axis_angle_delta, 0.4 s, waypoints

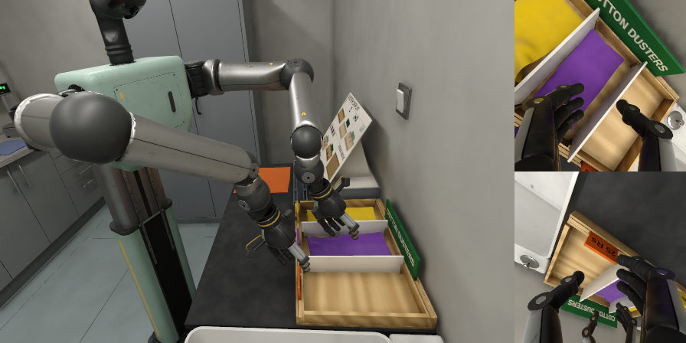R 550 -1 130, 29 24 -93, -89 42 -17, 48, tips 0 -33 145, 23 32 146, 0 32 146, -23 32 146. L 620 166 128, 33 26 -91, 88 -44 20, 48, tips 0 33 145, 23 -32 146, 0 -32 146, -23 -32 146. Base. Camera 822 -493 682, -53 72 -45, 83 54 -11

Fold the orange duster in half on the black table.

right position: 2.8 -9.7 -0.3; rotation: -0.41 -0.42 0.81 25.2; gripper: 4.8; thumb: 0.0 0.0 0.0; index: 0.0 0.0 0.0; middle: 0.0 0.0 0.0; ring: 0.0 0.0 0.0
left position: -4.3 -7.2 -0.4; rotation: -0.47 -0.32 0.82 25.2; gripper: 4.8; thumb: 0.0 0.0 0.0; index: 0.0 -0.1 0.0; middle: 0.0 0.0 0.0; ring: 0.0 0.0 0.0
base: 0.0 0.0 0.0
